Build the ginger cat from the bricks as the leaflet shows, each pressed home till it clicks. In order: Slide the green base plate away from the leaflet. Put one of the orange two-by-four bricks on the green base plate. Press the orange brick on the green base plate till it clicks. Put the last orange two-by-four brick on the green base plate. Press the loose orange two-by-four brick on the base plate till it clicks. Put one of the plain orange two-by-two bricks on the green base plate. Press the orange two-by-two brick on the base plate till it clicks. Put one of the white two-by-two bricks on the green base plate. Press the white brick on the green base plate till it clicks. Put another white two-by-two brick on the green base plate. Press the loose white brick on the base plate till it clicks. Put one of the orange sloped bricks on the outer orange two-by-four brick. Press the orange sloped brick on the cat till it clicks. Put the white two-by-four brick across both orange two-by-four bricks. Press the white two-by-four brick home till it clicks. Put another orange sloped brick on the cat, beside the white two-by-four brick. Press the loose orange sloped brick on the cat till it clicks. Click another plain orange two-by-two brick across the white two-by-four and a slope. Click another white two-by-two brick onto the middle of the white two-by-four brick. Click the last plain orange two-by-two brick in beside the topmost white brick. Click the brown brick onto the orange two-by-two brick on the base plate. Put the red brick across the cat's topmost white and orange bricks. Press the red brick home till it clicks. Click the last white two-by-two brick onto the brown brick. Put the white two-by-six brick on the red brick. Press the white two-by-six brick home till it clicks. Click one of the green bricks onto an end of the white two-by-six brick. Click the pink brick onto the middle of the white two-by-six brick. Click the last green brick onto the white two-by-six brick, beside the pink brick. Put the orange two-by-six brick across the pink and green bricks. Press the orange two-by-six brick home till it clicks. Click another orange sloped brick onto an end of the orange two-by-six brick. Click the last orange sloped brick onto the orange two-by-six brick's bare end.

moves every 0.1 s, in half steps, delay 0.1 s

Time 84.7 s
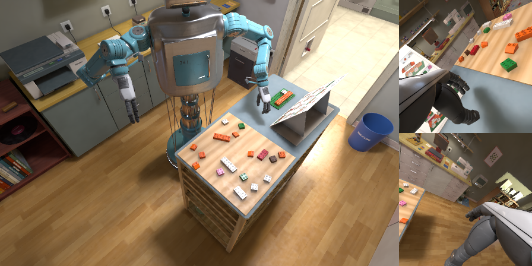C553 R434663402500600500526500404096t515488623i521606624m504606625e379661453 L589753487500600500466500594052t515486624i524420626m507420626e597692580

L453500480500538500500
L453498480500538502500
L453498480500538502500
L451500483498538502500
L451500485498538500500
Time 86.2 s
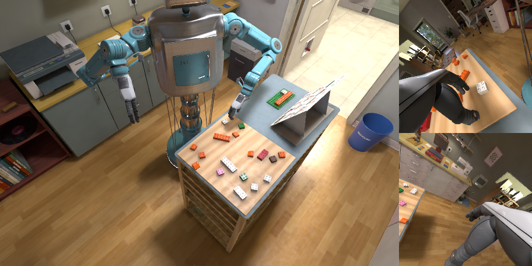C553 R434663402500600500526500404096t515488623i521606624m504606625e379661453 L547753475500600500566500575052t515486624i524420626m507420626e603697552

L446512493500536500500
L462524496500530502500
L478524499500522502500
hold
L498504500
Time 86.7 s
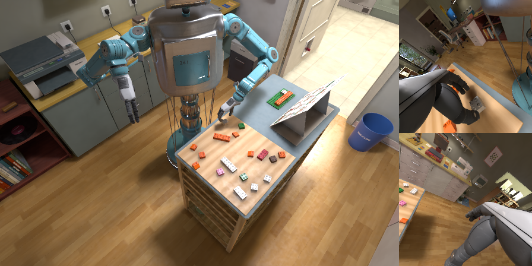C553 R434663402500600500526500404096t515488623i521606624m504606625e379661453 L535757474500600500585500553052t515486624i524420626m507420626e598704543

hold
L500500500
hold
Le481522511
Le461542522
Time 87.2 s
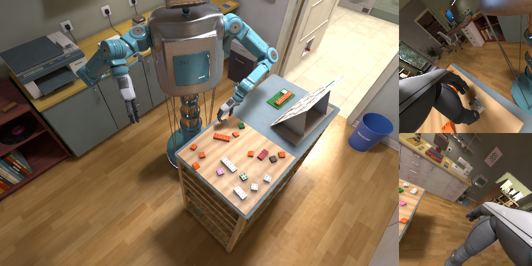C553 R434663402500600500526500404096t515488623i521606624m504606625e379661453 L535757474500600500586500552052t515486624i524420626m507420626e598704543

Le449548527
Le443548525
Le437548521
Le433546518
Le429544514
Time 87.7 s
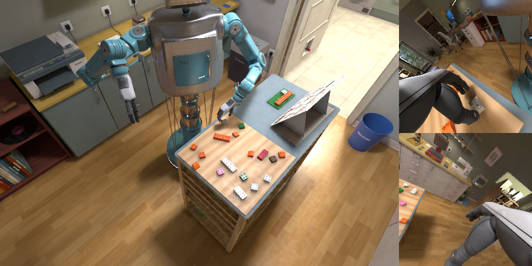C553 R434663402500600500526500404096t515488623i521606624m504606625e379661453 L535757474499600500586501552052t515486624i524420626m507420626e585716549

Le432538510
hold
hold
hold
L500518500500500498500t500498500i500503500m499503500
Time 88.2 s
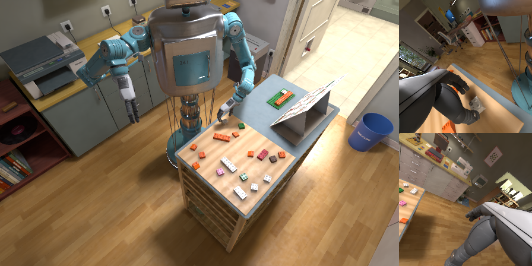C553 R434663402500600500526500404096t515488623i521606624m504606625e379661453 L535757474500600500585500552052t515486624i524420626m507420626e573723552

L500534500t500495500i500505500m499506500
L500540500i500505500e486504507
L500536500t500495500i500506500m500506500
L500526500500500500500t500496500i500506500m500506500
L500516502t500496500i500506500m500506500
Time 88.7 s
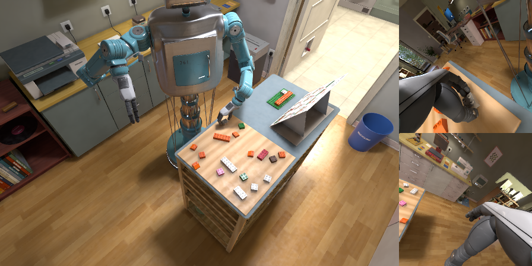C553 R434663402500600500526500404096t515488623i521606624m504606625e379661453 L535766474500600500585500552040t516481625i524427626m506427626e571724553

Lt499496500i500507500m500506500
L500502500t499495500i500507500m500506500
Lt500495500i500507500m500506500
Lt500498499i500502499m500501499
Lt501493498i499503498m500502498
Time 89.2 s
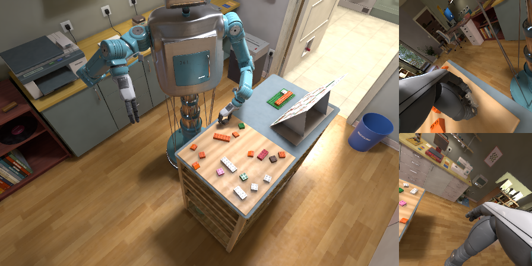C553 R434663402500600500526500404096t515488623i521606624m504606625e379661453 L535767474500600500586500552029t515478625i524435626m506435626e571724553

L500498500t501490498i499504498m500503498
L500480500
L506460502
L528448507
L555446515500498500500m500504499
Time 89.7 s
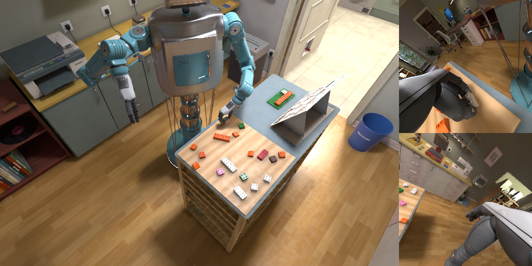C553 R434663402500600500526500404096t515488623i521606624m504606625e379661453 L536761475501600500586500552028t515477624i524434625m506434625e572724553

L581464524500496500500e542472530
L598488529500494500500e538468542
L604498535502494500500e539464548
L604500539500494500500e535462548
L602500543500494500500e529462549
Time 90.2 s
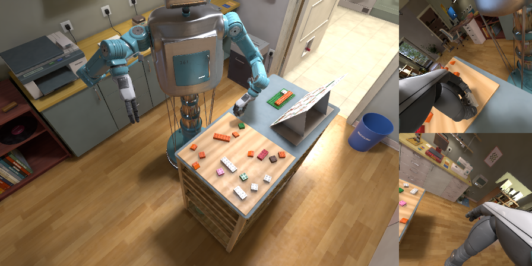C553 R434663402500600500526500404096t515488623i521606624m504606625e379661453 L560755482500600500583500555028t515477624i524434625m506434625e583716561

L601500547500494500500e523464547
L599500549500494498500e516466543
L597500553502494498500e512468539
L595500557502492500500
L591500561502492500500
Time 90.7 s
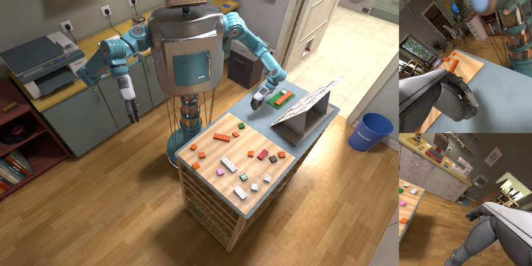C553 R434663402500600500526500404096t515488623i521606624m504606625e379661453 L586755495500600500580500560028t515477624i524434625m506434625e588706573

L588500565500494498500
L586498570500494498500
L584500572502494500500
L582500574502494500500
L578500576
